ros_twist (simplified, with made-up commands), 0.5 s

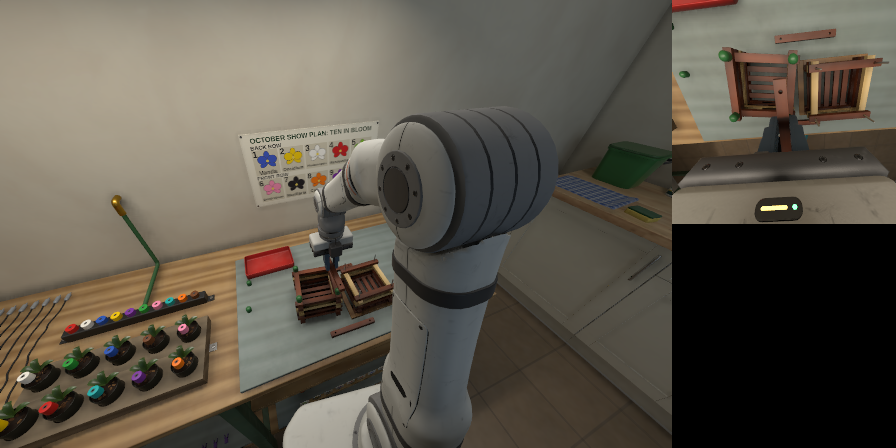R 452 45 217, 0 1 -100, 14 -99 -1, 15. Camera 8 131 726, 77 -17 -62, -22 -98 0

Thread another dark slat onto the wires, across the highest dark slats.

twist: {linear: {x: 0.039, y: -0.094, z: -0.111}, angular: {x: 0.00, y: 0.00, z: 0.00}}
gripper: {position: 0.000}
